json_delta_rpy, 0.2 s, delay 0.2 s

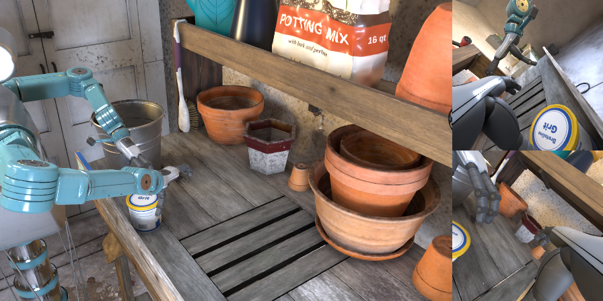R 410 -357 202, 30 15 -94, 84 42 34, 96, tips 15 -33 110, 21 126 110, 4 126 112. L 366 -177 176, 4 -28 -96, -22 93 -28, 96, tips 16 30 111, 21 -124 111, 4 -126 111. Camera -5 -1281 915, 47 73 -49, 84 -55 -1

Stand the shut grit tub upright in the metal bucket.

{"left": {"position": {"x": 0.5, "y": -5.5, "z": -12.9}, "rotation": {"roll": 5.1, "pitch": 1.2, "yaw": 1.9}, "thumb": {"thumb_x": 0.0, "thumb_y": 8.9, "thumb_z": -4.5}, "index": {"index_x": 0.0, "index_y": -6.5, "index_z": -2.8}, "middle": {"middle_x": 0.0, "middle_y": -2.9, "middle_z": -0.3}}}
